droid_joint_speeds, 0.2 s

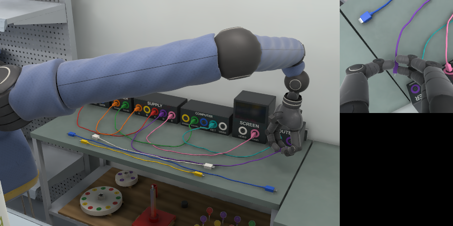R joints 114 54 -131 74 -73 24 41, 820 -627 72, -3 9 -100, 39 92 7, 2, tips 0 -15 159, 15 7 160, -15 12 160. Torso joints 675. Base. Camera -396 -1181 824, 68 60 -42, 65 -76 -2

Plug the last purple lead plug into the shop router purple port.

[-0.04, -0.15, -0.08, -0.19, 0.02, 0.17, -0.72, 1.00, 0.000, 0.000, 0.000, 0.000, 0.000, 0.000, 0.000, 0.000, 0.000, 0.000, 0.000, 0.000, 0.00]
